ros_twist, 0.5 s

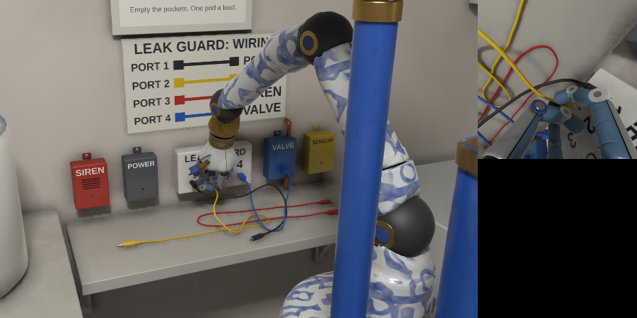R 555 198 65, 32 4 -95, 93 16 32, 14, tips 0 28 102, 7 -1 130, -9 -1 129. Camera -657 500 613, 90 -27 -35, -29 -96 1

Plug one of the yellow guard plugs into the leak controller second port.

twist: {linear: {x: 0.017, y: -0.004, z: 0.002}, angular: {x: 0.01, y: 0.01, z: 0.02}}
gripper: {position: 0.013}
thumb: {thumb_x: 0.000, thumb_y: 0.000, thumb_z: 0.000}
index: {index_x: 0.000, index_y: 0.000, index_z: 0.000}
middle: {middle_x: 0.000, middle_y: 0.000, middle_z: 0.000}
